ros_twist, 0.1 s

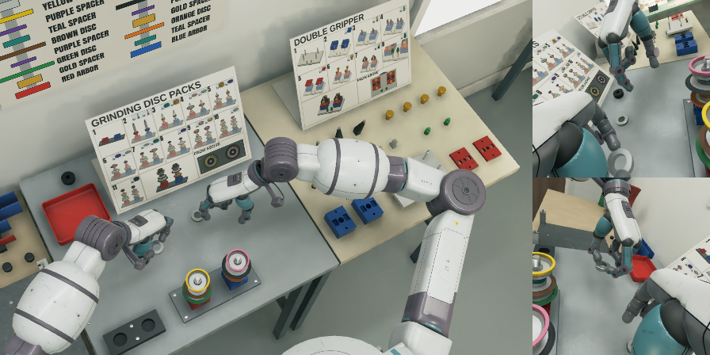R 680 -88 133, -15 10 -98, 55 84 0, 46, tips 21 13 152, 21 103 153, 9 54 93. L 696 99 109, -14 -9 -99, -50 87 0, 15, tips 25 -33 134, 26 -82 135, 9 -55 80. Base. Camera 86 334 1676, 36 -33 -87, -50 -86 11

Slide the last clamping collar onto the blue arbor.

right_twist: {linear: {x: 0.174, y: 0.044, z: -0.150}, angular: {x: 0.00, y: -0.06, z: 0.11}}
right_gripper: {position: 0.046}
right_thumb: {thumb_x: 0.000, thumb_y: 0.000, thumb_z: 0.000}
right_index: {index_x: 0.000, index_y: 0.000, index_z: 0.000}
right_middle: {middle_x: 0.000, middle_y: 0.000, middle_z: 0.000}
left_twist: {linear: {x: -0.186, y: -0.036, z: 0.127}, angular: {x: 0.00, y: 0.00, z: 0.00}}
left_gripper: {position: 0.000}
left_thumb: {thumb_x: 0.000, thumb_y: 0.000, thumb_z: 0.000}
left_index: {index_x: 0.000, index_y: 0.000, index_z: 0.000}
left_middle: {middle_x: 0.000, middle_y: 0.000, middle_z: 0.000}
cmd_vel: {linear: {x: 0.000, y: 0.000}, angular: {z: 0.00}}
